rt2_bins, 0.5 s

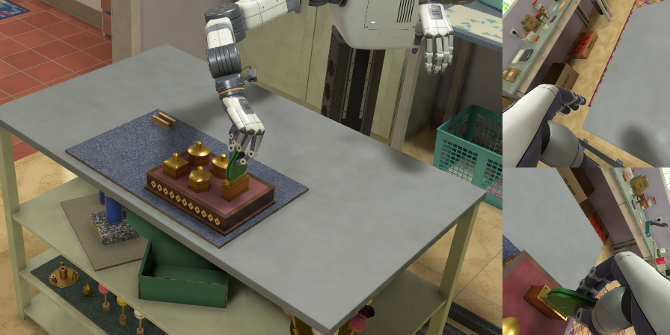R 675 -533 156, 21 -26 -94, 76 65 -2, 8, tips 15 32 124, 23 55 125, 7 55 126, -10 43 56, -22 42 51. L 450 -30 290, 0 0 -100, -100 0 0, 96, tips 15 12 123, 21 -106 124, 4 -106 125, -13 -107 122, -28 -104 102. Base. Camera 2106 -820 1087, -82 18 -55, 17 98 7

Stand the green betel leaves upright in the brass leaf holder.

0 128 128 125 128 128 128 255 127 122 130 129 131 130 129 132 130 128 128 128 128 128 128 128 128 128 128 128 128 0 128 128 128 128 128 128 128 128 128 128 128 128 128 128 128 128 128 128
